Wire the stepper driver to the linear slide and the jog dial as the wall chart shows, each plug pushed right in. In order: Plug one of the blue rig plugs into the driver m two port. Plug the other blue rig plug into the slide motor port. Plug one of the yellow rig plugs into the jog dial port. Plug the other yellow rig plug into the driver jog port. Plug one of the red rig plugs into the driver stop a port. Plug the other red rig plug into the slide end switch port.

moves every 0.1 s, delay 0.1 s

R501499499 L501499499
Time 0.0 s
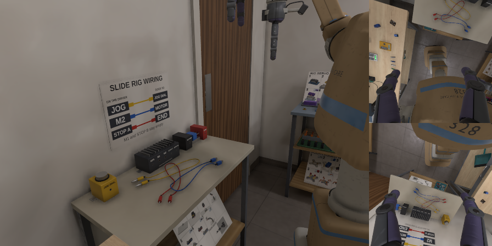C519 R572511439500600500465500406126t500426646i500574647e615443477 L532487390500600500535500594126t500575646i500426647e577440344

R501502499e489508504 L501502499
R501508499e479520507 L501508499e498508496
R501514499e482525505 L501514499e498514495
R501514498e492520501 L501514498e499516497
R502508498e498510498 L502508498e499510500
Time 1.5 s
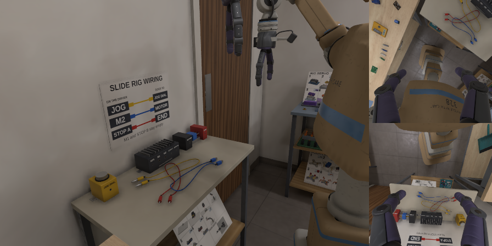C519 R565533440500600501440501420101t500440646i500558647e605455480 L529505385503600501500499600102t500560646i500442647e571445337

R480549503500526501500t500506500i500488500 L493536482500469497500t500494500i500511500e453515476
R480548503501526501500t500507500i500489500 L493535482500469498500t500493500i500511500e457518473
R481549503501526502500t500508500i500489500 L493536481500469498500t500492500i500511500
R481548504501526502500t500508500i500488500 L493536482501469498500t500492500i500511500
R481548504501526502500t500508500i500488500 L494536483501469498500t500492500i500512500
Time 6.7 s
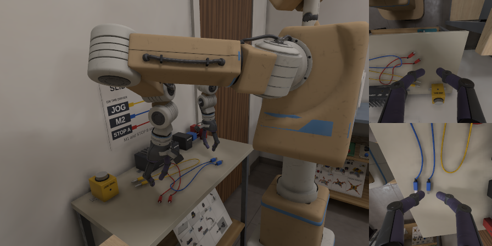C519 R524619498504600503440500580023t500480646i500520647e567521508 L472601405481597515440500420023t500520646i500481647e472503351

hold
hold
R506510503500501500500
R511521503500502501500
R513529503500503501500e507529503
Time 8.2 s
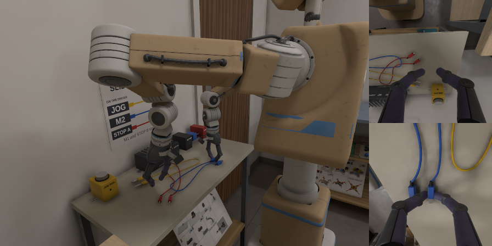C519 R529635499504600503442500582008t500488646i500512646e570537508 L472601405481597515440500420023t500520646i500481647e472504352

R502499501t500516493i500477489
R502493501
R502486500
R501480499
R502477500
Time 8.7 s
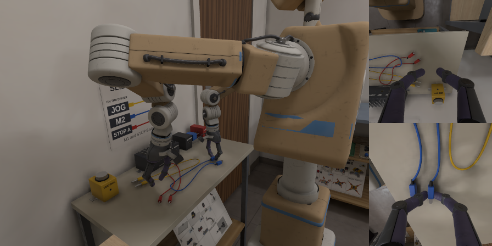C519 R529632499504600503442500582007t500489646i500512646e571536509 L472601405481597515440500420023t500520646i500481647e472504352

R502476500
R502477500
R502485500
R502494500
hold
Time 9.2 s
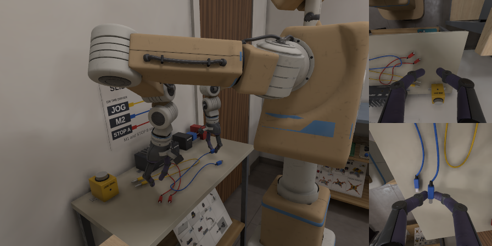C519 R529623499504600503442500582007t500489646i500512646e571530513 L472601405481597515440500420023t500520646i500481647e472504351

hold
hold
R501498497502496502500t500518491i500473486
R499497494503492503500t500522488i500468481
R498497491505488504500t500523487i500467480
R498496490506485506500i500466480
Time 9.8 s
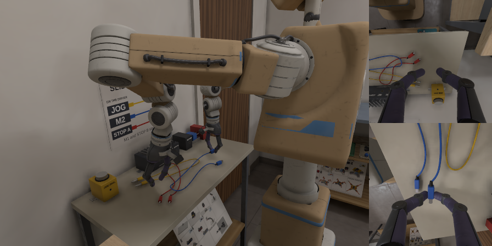C519 R528622498501600506436496577007t500489645i500512646e571530513 L472601405481597515440500420023t500520646i500481647e472504352

R497496489506484507500
R497496489506483507500
R497496489505483507500e499495500
R497496489505483508500e500494502
R497496490504483508500
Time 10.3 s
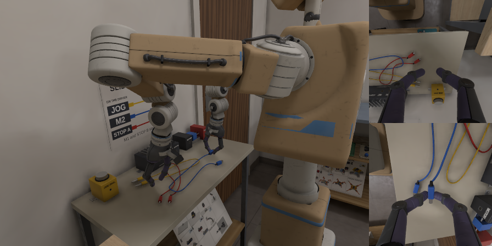C519 R525621492486598515418480554006t500489645i500512646e571528513 L472601405481597515440500420023t500520646i500481647e472503352

R497496490504483508500 L503498501t500502500i500497500
R497496490503483509500 L508498508504502499500e499508496
R497496490503483509500 L515500517508504497500t500502500e499515492
R497496490502483509500 L521501525512505496500
R498497490502483509500 L525501531515507494500
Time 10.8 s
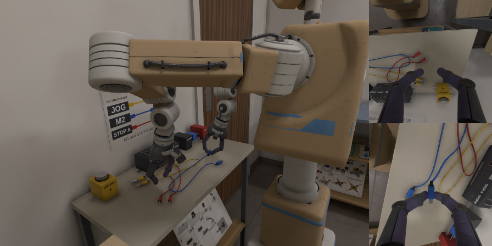C519 R522619487467593514410464525006t500489645i500512646e573527515 L476601410484596522437508423028t500522646i500478647e472506350

R497495491501483510500 L527500535516507493500
R497496490501483510500 L529501535517507492500
R497496490500483510500 L529501536517507492500
R496496490499483510500e514500513 L529501537517507491500e500520500
R496496491498483509500 L529501537516506490500e500520504
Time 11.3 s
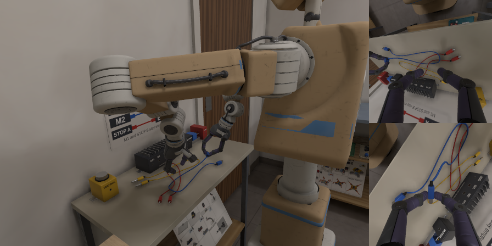C519 R520618481449586502414449497006t500489645i500512646e578528521 L490602429500587549431536437028t500523646i500478647e472516347

R496496491498483509500 L530502538516506489500e501524508
R496497491498483510500 L530502538516506489500e502526512
R497497491497483510500 L530502538516505489500
R497496492496483509500e517510510 L529505539514504489500
R497497492496484508500e517514508 L526509538511504491500
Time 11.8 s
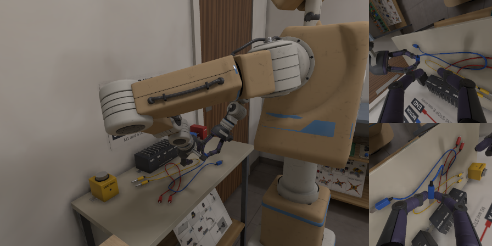C519 R517616476438577483428436475006t500489645i500512646e585529527 L505604449520569569436563456028t500523646i500478647e472527353

R497497494497487507500e513510506 L520513532507503494500
R498497495497490505500e507506503 L513513524
R499498497498494503500 L507508512
L503501504501499500500
L502499499
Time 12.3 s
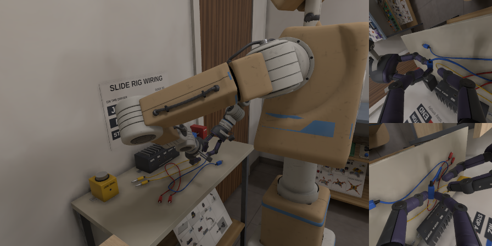C519 R515615473436570468439429466006t500489645i500512646e591533530 L512609462528562574439571464028t500523646i500478647e475538364

hold
hold
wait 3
L500499499
hold
hold
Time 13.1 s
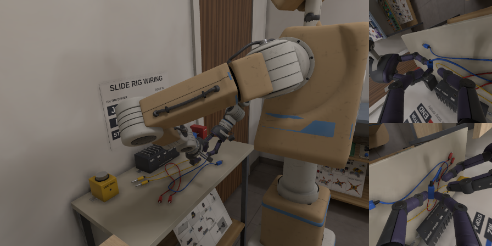C519 R515615473436570468439429466006t500489645i500512646e591533530 L512609462527561574439571464028t500523646i500478647e475538364

L501499500
hold
B501500500
B506500500
B515500499
B524501499
B531501500
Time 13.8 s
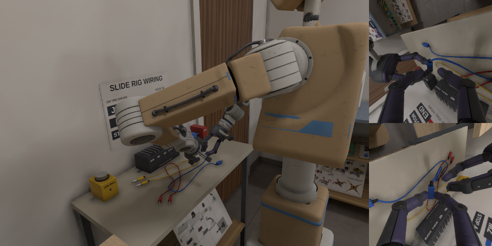C519 R513615474436570468439428466006t500489645i500512646e589533532 L510609463527561574439571464028t500523646i500478647e473538366

R500499500 B534501500
B534501500
B528501500
B521501500
B510501500
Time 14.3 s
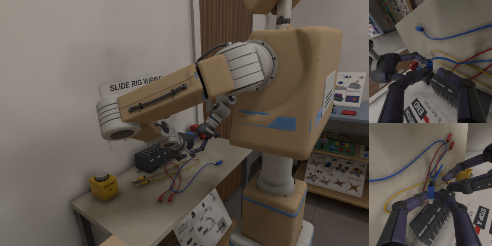C519 R501616484436570468439429466006t500489645i500512646e576533541 L497610472527561574439571464028t500523646i500478647e460538375

hold
Rt500522489i500465479
hold
hold
hold
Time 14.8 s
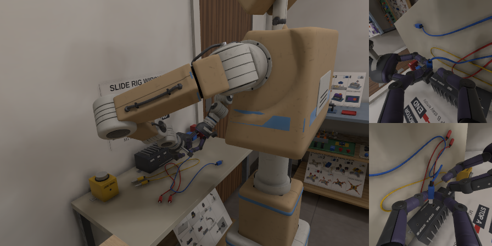C519 R498615485436570468439429466006t500489645i500512646e574533543 L495609474527561574439571464028t500523646i500478647e457538376

hold
hold
hold
hold
L505505508
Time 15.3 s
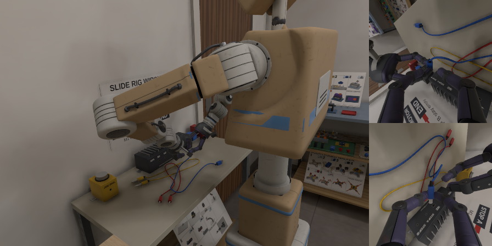C519 R498615485436570468439429466006t500489645i500512646e574533543 L494609474527561574439571464028t500523646i500478647e457538376

L508511516t500495500i500506500
L509513519
L507511515t500495500i500506500
L505506508t500495500i500506500
Lt500495500i500506500
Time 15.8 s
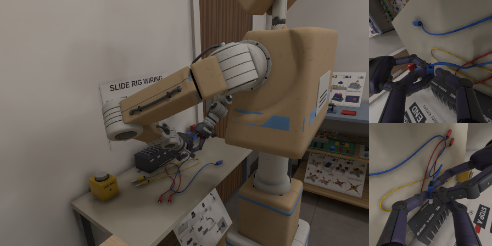C519 R498615486436570468439429466006t500489645i500512646e574533542 L497615481528561574439571464018t500518646i500483647e460543383

Lt500495500i500506500
Lt500495498i500508497
Lt500486493i500522489
L501499500t500478488i500533480
Lt500476487i500534479
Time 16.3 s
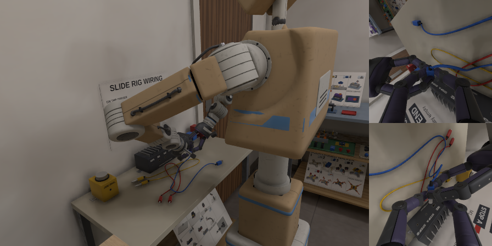C519 R498615485436570468439429466006t500489646i500512646e574533543 L497615481527561574439571464011t500514646i500487647e460543384

Lt500476487i500535479
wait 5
L500498498
hold
R501499500
L501499499
Rt500517492i500473486 L501499499499501500500
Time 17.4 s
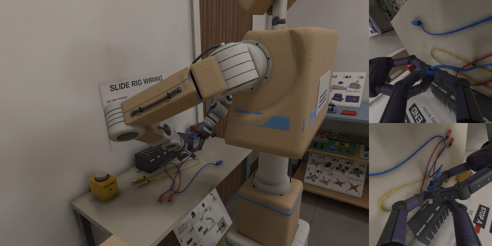C519 R498615485436570468439428466006t500489646i500512646e574533542 L497615481527561574439571464009t500513645i500487647e460543384

Rt500506497i500490496
R501498501t500499500i500501500 L501498499500500500500
Rt500497500i500503500
Rt500495500i500504500
Rt500489500i500510500
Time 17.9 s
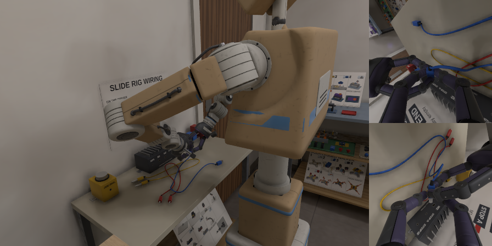C519 R498615486436570468439429466012t500486646i500515647e574533543 L497615481528562574439571464009t500513645i500487647e460543384

R502497501t500491500
R505491508i500505500
R509484517
R515478527502499498500
R521477534503498496500 L501499500500500501500
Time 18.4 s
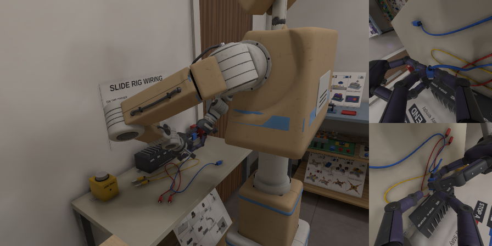C519 R500611491436570468439429466030t500477646i500523647e577530545 L497615481528562574439571464009t500513645i500487647e460543384

R527481534506496492500 L499500500498498504500
R532488532509494489500 L497502500496496507500
R535491532512493487500 L496503501493494510500
R534493530512493487500e511476504 L495504502491492512500e501497512
R535492531513493487500e512482504 L494504503490491514500e504491528
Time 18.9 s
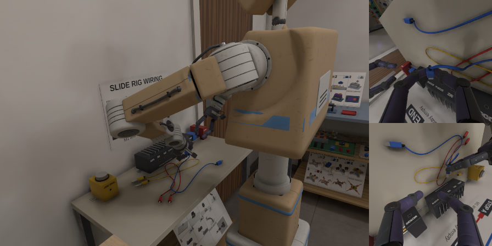C519 R515604509451583475432445451030t500476646i500523647e588515552 L496617482516569570435561455009t500513645i500487647e461542387

R534492531514493488500 L494505503490492514500e507489534
R534492531514493488500 L493504503489492514500
R534493530514493489500 L493505502489491514500
R535493529515493489500e509489501 L493505503489491514500
R534493529515493490500e509492501 L493505503488491513500
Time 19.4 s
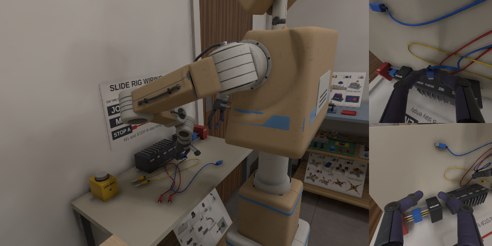C519 R533601525470595491431471433030t500476646i500523647e594506554 L491621483488581557431535436009t500513645i500487647e464539402

R532493528514493490500e506492500 L493505503487491513500
R529494525513493491500e507495501 L492505503487491512500
R525495521512494493500e506500501 L489508506487491511500
R518496515509495495500e504501501 L485510509489492509500
R509497507505497497500 L484510510493495506500
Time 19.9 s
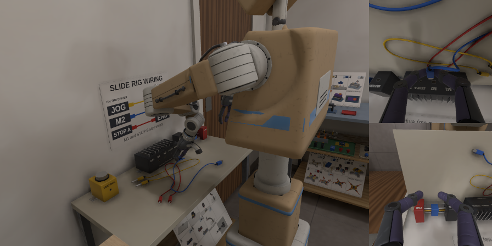C519 R548599539482598509438496422030t500476646i500523647e601503554 L485625486464586535438506422009t500513645i500487647e478540420

L484510509
L490506505
hold
L500498498
hold
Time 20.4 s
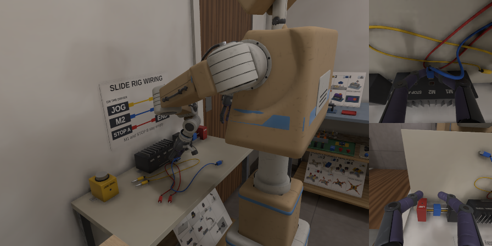C519 R549599540484598512439500421030t500476646i500523647e601503554 L480628490460587530440500420009t500513645i500487647e484541426

hold
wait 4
R500498497 L500499498
hold
Lt500477488i500535478
L500498498
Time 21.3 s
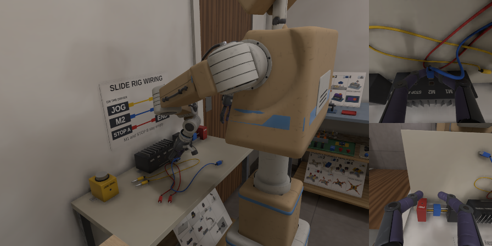C519 R549598540484598512439500421030t500476646i500523647e600503554 L480628489460587530440500420009t500513645i500487647e484541425

hold
L499498499
L495497502
L490496505501501500500
L489496506
L490497505501501500500
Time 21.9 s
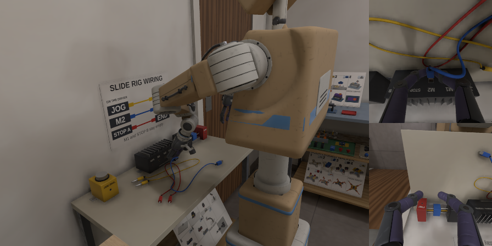C519 R549598540484598512439500421030t500476646i500523647e600503554 L477628491460586531439501421009t500513645i500487646e484540425

L494498504
L496498502
L497499501
L496499501
L496499501
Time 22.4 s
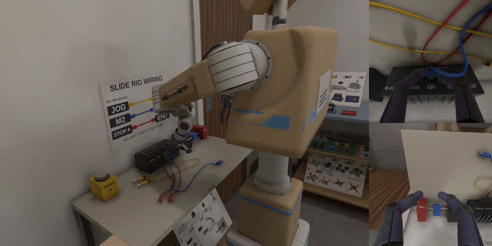C519 R549598540484598512439500421030t500476646i500523647e601503554 L474628494461586532439501421009t500513645i500487646e484540426

L495498501
L494498502
R499499499 L494498502
L494498502
L492498503
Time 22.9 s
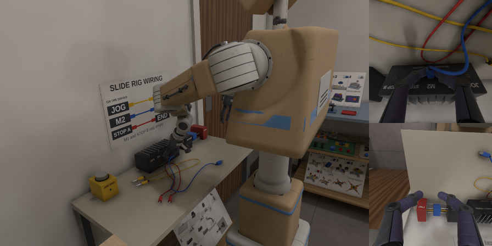C519 R549598540484598512439500421030t500476646i500523647e600503554 L473628494461587532438501421009t500513645i500487646e484540426

L491498504
L491498504
hold
L494498502
hold
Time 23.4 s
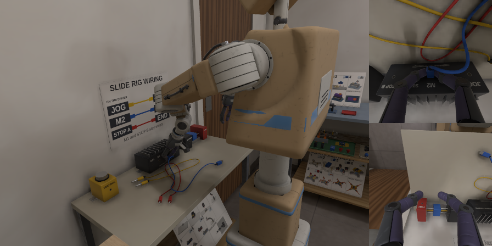C519 R549598540484598512439500421030t500476646i500523647e600503554 L471628495462587531438501421009t500513645i500487646e485540427

hold
L498498498
L502498495
L503498495
hold
hold
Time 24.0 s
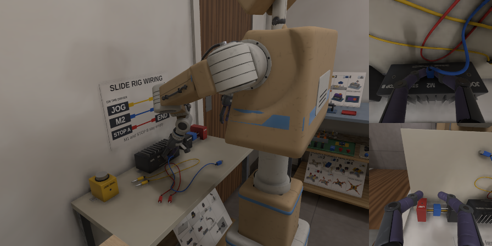C519 R549599541484598512439500421030t500476646i500523647e600503554 L472628495461586532439501421009t500513645i500487646e484540426

L501498497t500482492i500527486
L500498498t500494497i500510496
Lt500501500i500499500
Lt500503500i500497500
Lt500505500i500496500
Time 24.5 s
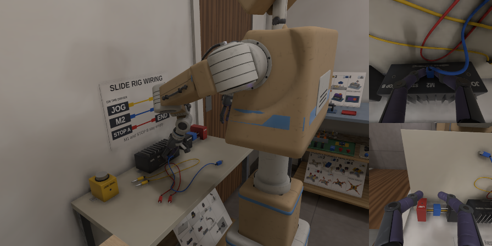C519 R549598540484598512439500421030t500476646i500523647e600503554 L472627495461586532439501421013t500515646i500485647e484540426

L501499498t500507500i500494499
Lt500505500
L502497497i500497500
L506487494
L510477489500502500500e489486498
